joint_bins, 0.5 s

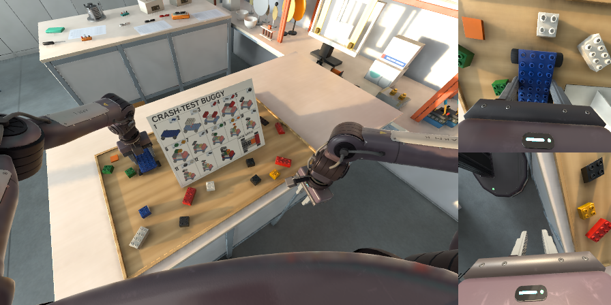R joints 92 74 -118 124 -67 -14 40, 337 -297 87, 0 0 -100, 99 14 0, 30. L joints 86 22 -127 47 -57 22 -34, 618 282 40, 1 0 -100, 40 -92 0, 63. Torso joints 884. Base. Head -8 54. Camera 129 -12 686, 58 -8 -81, -14 -99 0

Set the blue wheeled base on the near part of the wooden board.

128 129 128 129 128 128 128 69 155 163 139 193 113 105 140 117 128 128 128 128 128 128
